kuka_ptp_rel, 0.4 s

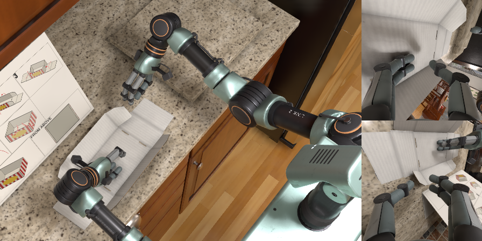R joints 50 5 53 43 -104 -83, 639 -136 1014, -4 63 -78, 2 78 63, 30, tips 0 -24 145, 12 23 147, -12 23 147. L joints 25 -6 78 42 -96 103, 557 24 947, 4 -73 -68, 3 -68 74, 30, tips 0 24 145, 12 -23 146, -12 -23 147. Torso joints 788. Base. Camera 86 456 2425, 25 -39 -89, -77 -63 6

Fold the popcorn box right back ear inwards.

R: PTP_REL {A1 -0.48, A2 0.00, A3 -0.31, A4 1.92, A5 3.44, A6 40.61}
R: GRIP(30.8)
L: PTP_REL {A1 -0.02, A2 0.03, A3 0.03, A4 0.05, A5 -0.01, A6 -0.01}
L: GRIP(39.2)
